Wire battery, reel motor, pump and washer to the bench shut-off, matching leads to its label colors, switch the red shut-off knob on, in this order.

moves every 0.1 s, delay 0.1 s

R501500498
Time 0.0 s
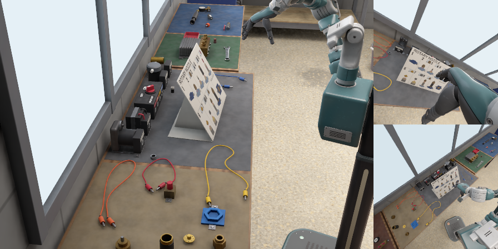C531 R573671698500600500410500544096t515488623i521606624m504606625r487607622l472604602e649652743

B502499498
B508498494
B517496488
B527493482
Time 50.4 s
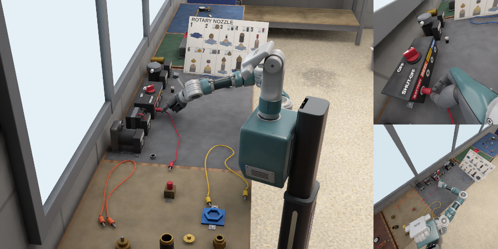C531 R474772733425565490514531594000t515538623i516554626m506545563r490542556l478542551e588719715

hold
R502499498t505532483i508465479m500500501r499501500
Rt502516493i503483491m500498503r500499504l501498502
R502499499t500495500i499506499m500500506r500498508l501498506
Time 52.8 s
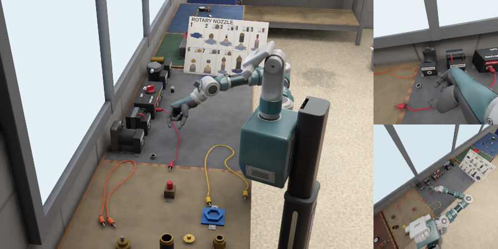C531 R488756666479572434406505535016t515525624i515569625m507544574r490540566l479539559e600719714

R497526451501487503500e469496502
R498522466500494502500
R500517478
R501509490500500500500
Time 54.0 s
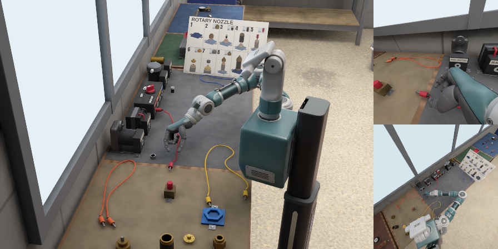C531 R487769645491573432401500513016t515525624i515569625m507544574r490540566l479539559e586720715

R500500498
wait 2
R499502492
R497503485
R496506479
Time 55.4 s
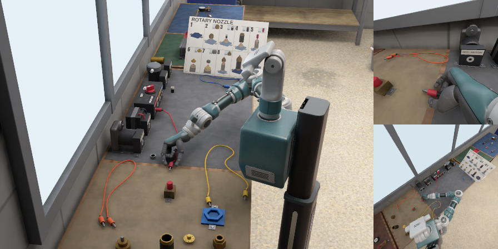C531 R485779634490573432401500514016t515525624i515569625m507544574r490540566l479539559e577727714

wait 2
R501501499t500505500i500496500
R501501499501501500500
R501500499t500506500i500495500
Rt499506500i500495500
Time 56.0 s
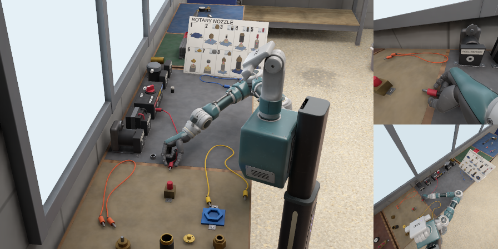C531 R485779634490573432401500514014t516527625i515567625m507544574r490540566l479539559e577728714

Rt499505500i500495500
Rt499505500i500494500
Rt499506500i500494500
Rt499507500i501494500
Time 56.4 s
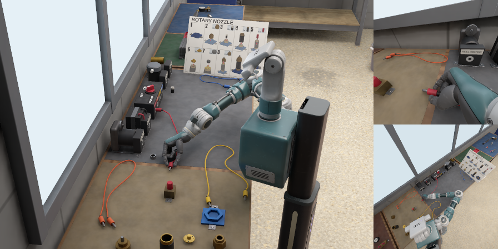C531 R485779634490573433401500515007t516531625i515563626m507544574r490540566l479539559e577728714

Rt500508498i501493498
Rt501518493i503483493m500500497r500500498l500500498
Rt502528487i505474487r500500497
R500494498t503531485i506472486m500500497l501500497
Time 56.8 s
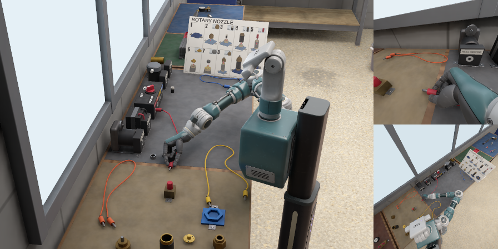C531 R485779634490573433401500515004t516533625i515560626m507544574r490540566l479539559e577728714

R501482499t502528488i505475489m500500497r500500497e503487502
R501464504500503500500t501519493i503482493m500500497r500500497l501501498e509480503
R503450512500509498500t500515495i502486495m500500497l501500498e518475504
R505446524499519496500t501516495i503484495m500500497r500500497l500500498e525477502
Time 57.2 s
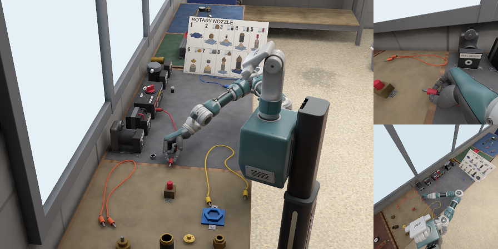C531 R485772635489573433401500516002t516534624i516560625m507544570r490540562l479540556e578724715

R507455537498531494500m500500497l500500498
R509470548497538493500t501520493i503481493m500500497r500501497l500500498
R509483554496541493500t502523491i503478491m500500497l500501498
R509493557495541494500t503526490i504476490m500500497r500501498l500501498
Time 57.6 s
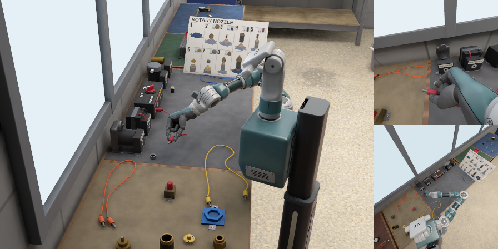C531 R487754649470573438414508550003t515534625i516560626m507544566r490540559l479540554e589717715

R508499559494542495500t503528488i505473488m500501498r499501498
R507506558493542495500t504531486i506471486m500501498l500501499
R505513556493542496500r499501499l500501499e503501501
R499525550493541497500r500502499e490503502
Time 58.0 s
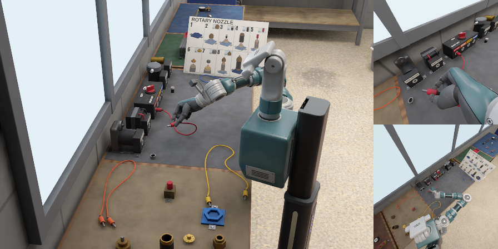C531 R489753673445571456455519587003t515535624i516560626m507545563r490542557l479541552e597717715

R490536543493540498500e472507502
R479541532494532499500
R469535522496520500500
R469523513498510500500
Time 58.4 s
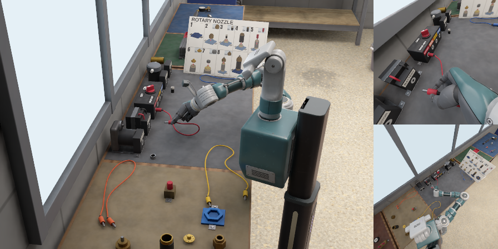C531 R485765692431570482505530595003t516535624i516560626m507545563r490543556l478542551e588720715

R475511507500504500500
R485503502
R493500500t503523491i504477490
Rt502514496i503485495
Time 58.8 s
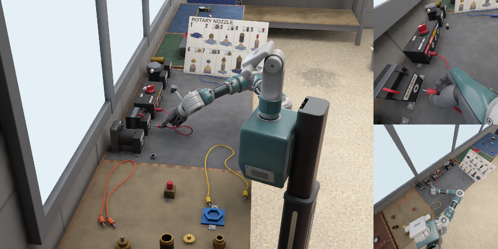C531 R474771696429570487513531594003t516535624i516560626m507545563r490543556l478542551e578723715

hold
hold
Rt504516495
hold
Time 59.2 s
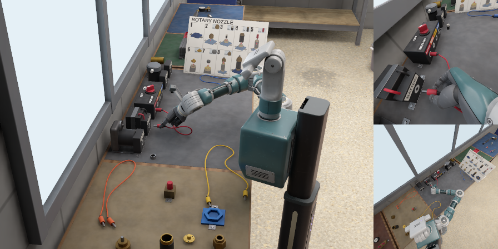C531 R474771696429569487513531594004t515534625i517560626m507545562r490543556l478542551e577723715

hold
hold
hold
R496500499500504499500
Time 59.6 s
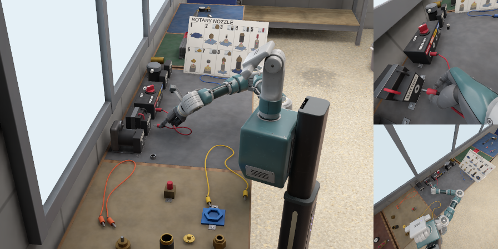C531 R474771696429570487513531594004t517534625i517560626m507545562r490543556l478542551e577723715

R491501499500507498500
R489501499500506498500
R491500499
R494499500
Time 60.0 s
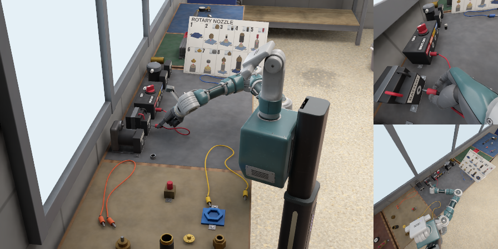C531 R471772696430571491520531593004t517534625i517560626m507545562r490543556l478542551e572723714

R494498500500500500500e494496499
R493498500500501500500
R493497499
hold
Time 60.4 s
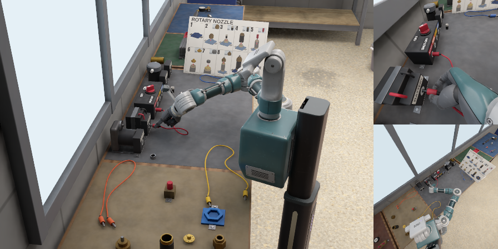C531 R468771697430571492520531593004t516534625i517560626m507545562r490543556l478542551e569722713

Rt504519493i502483493
R498499499500500500500t505522492i503480492
Rt505524490i503477490
Rt506526489i504474489
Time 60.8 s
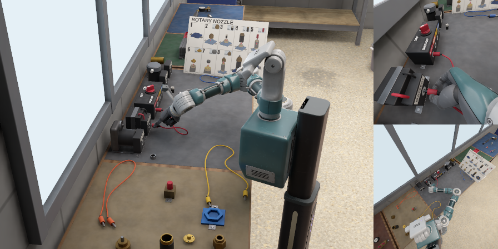C531 R467771697430571492521531593003t516534625i517560626m507545562r490543556l478542551e568722713

R498499499t506534484i503466482
R496498498t507538480i503461477
R495498499t508539479
R494498500500501500500i509462478
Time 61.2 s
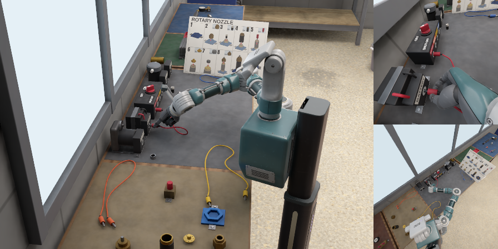C531 R467771697431572492521531593002t515535624i516560626m507545562r490543556l478542551e568722713

R493499500
R493500500
R493499500
R493499499500501500500
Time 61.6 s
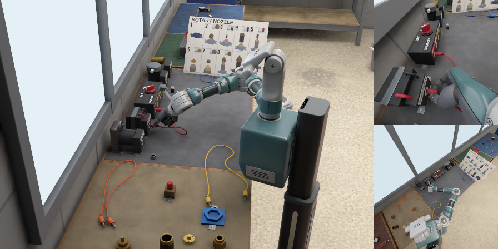C531 R465771697431572492522531592002t515536624i515560626m507545562r490543556l478542551e566722712

R491499499
R490499499500501500500
R490498499500501501500t511537480
Rt507537480
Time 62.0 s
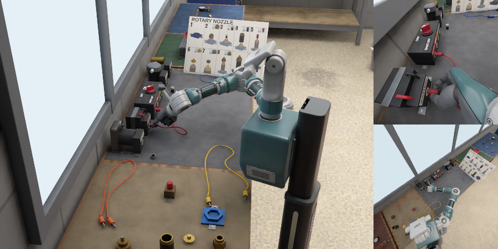C531 R465771697431572493524531592001t513537624i515561626m507545562r490543556l478542551e564722712

R491499499
hold
hold
R490499497501501501500
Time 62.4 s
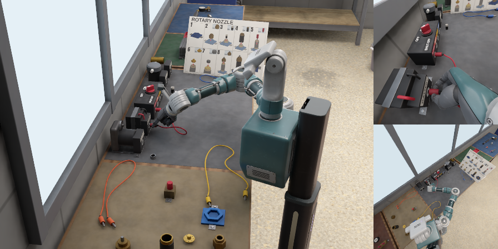C531 R464771697431572494525531592001t511538623i515562626m507545562r490543556l478542551e563722712

R488498496
R488498496500500501500
R489498497500499501500
hold
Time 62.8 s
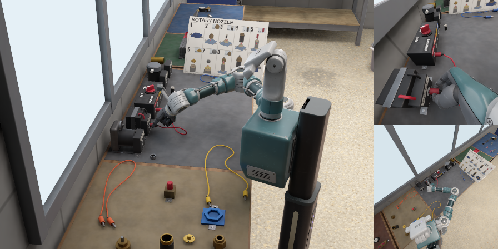C531 R464771697432573496527531591000t510539623i515563626m507545562r490543556l478542551e562722711

hold
R488498495500500501500
R486497493
R486497493
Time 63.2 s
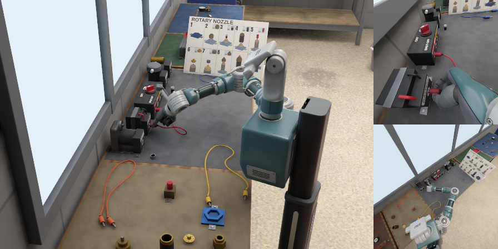C531 R464771697432573496528530591000t510540622i515563626m507545562r490543556l478542551e561722711

R487498495500499502500
R488498496
hold
hold
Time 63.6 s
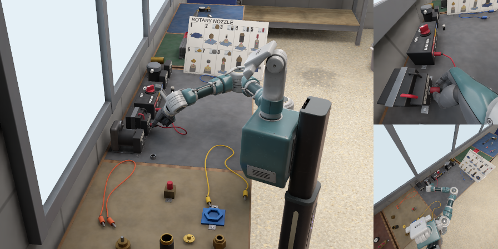C531 R463770696433574498531530590000t510544621i514568626m507545562r490543556l478542551e559722710

R486498494500498502500
R484497492500499502500
R484497492t510528484i510453476
hold
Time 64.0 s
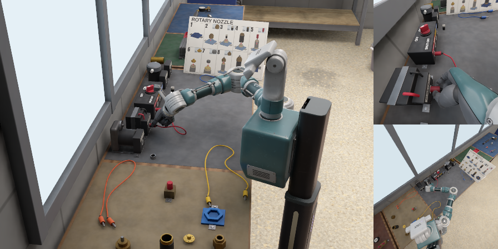C531 R462770695433574499532530590000t512547620i514571627m507545562r490543556l478542551e557722710

hold
hold
R495499499500495503500
R500501503500493504500
R505503507500492504500
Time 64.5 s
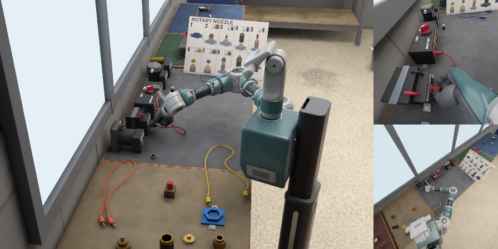C531 R462770695433574498531530590000t512548620i514572626m507545562r490543556l478542551e557723710

R507505508500492503500e524499507
R505504507t506529482i509453478
R503503504t505531482i509456479
Ri508459480
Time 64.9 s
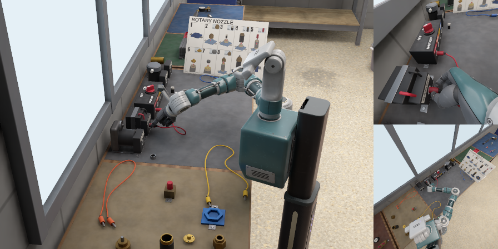C531 R463771696430571492521531593000t515541622i515565626m507545562r490543556l478542551e564722712

hold
hold
R502502502
R503502502
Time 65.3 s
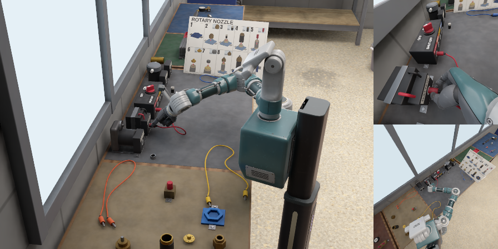C531 R464771696430571491521532593000t515539623i515564626m507545562r490543556l478542551e565722712

hold
Rt503535480i507461481
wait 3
Rt501520492i503479493
Rt500501500i500501500
Rt500499500
